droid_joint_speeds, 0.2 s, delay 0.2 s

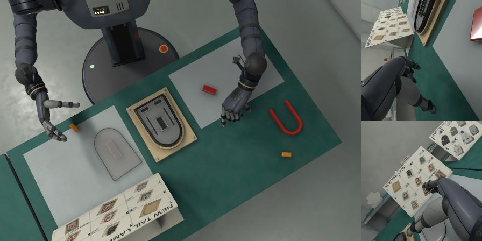R joints -33 15 18 137 68 -30 41, 410 -221 187, 54 83 -14, 84 -54 2, 96, tips 15 -12 123, 21 106 124, 4 106 125, -13 107 122, -28 104 102. L joints 0 47 1 106 73 -58 -79, 512 340 62, 53 12 -84, -26 96 -3, 66, tips 15 8 124, 15 -102 125, 6 -44 74, -10 -40 66, -22 -39 60. Torso joints 655. Base. Camera 827 46 1426, -25 7 -97, 26 97 0

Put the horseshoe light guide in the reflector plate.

[0.00, 0.00, 0.00, 0.01, -0.01, -0.01, 0.01, 0.00, 0.000, 0.000, 0.000, 0.000, 0.000, 0.000, 0.000, 0.000, 0.000, 0.000, 0.000, 0.000, 0.000, 0.000, 0.000, 0.24, 0.11, 0.15, -0.74, 0.43, -0.21, -0.75, 0.31, 0.000, 0.000, 0.000, 0.000, 0.000, 0.000, 0.000, 0.000, 0.000, 0.000, 0.000, 0.000, 0.000, 0.000, 0.000, -0.002, 0.000, 0.000, 0.00]
